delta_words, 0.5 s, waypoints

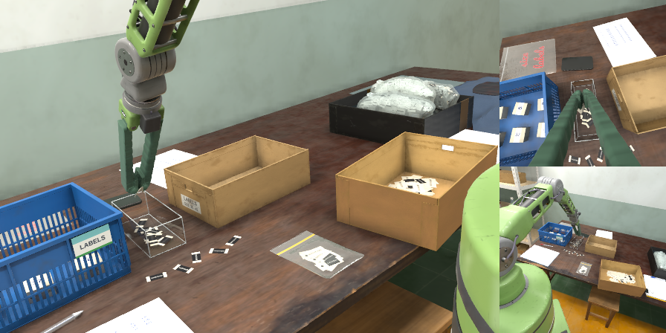R -279 385 945, -30 86 41, 81 0 58, 0. Camera 1282, -3 37 93, 100 9 0

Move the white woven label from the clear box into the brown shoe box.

R right 40 up 56 near 8 tipnear 1 cw 1 tipright 1 open 5
